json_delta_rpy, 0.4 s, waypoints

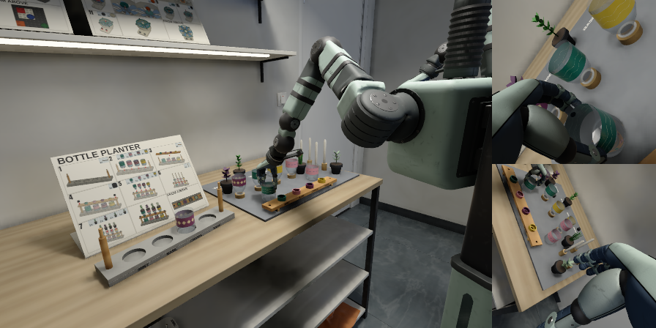R 389 -236 1132, 1 0 -100, 64 76 1, 81, tips 13 -10 103, 18 89 104, 3 90 105, -11 90 102. L 471 311 868, 0 0 -100, -92 -40 0, 53, tips 12 -2 105, 20 -68 105, 5 -66 106, -8 -34 55. Base. Camera -389 629 1218, 93 -25 -28, -28 -96 -5

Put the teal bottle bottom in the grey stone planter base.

{"left": {"position": {"x": -0.1, "y": -0.2, "z": 0.3}, "grip": 0.41, "thumb": {"thumb_x": 1.0, "thumb_y": -17.3, "thumb_z": -1.0}, "index": {"index_x": -0.3, "index_y": 9.6, "index_z": -0.9}, "middle": {"middle_x": 0.0, "middle_y": 6.0, "middle_z": -2.4}, "ring": {"ring_x": 0.0, "ring_y": 0.0, "ring_z": -3.4}}}
